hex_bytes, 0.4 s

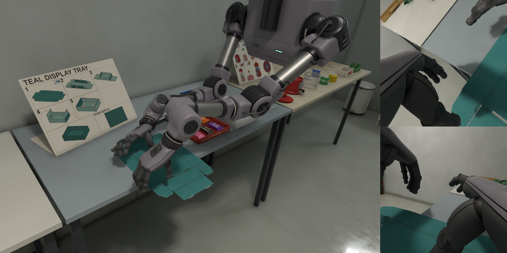R -140 583 788, 17 72 -67, -62 -45 -65, 96, tips 20 -38 106, 29 132 105, 5 133 106, -19 133 102, -45 125 82. L -77 559 654, 10 99 4, 94 -10 31, 70, tips 15 -5 124, 24 -89 126, 5 -90 125, -15 -89 122, -37 -89 109. Base. Camera 1378, 3 49 87, 100 -6 0

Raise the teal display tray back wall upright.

8008008008008008000007DF80E7FA8008008008008008008008008008008008008CC7BF9F25A37ED7DC452800800800800800800800800800800800800800800800800800800
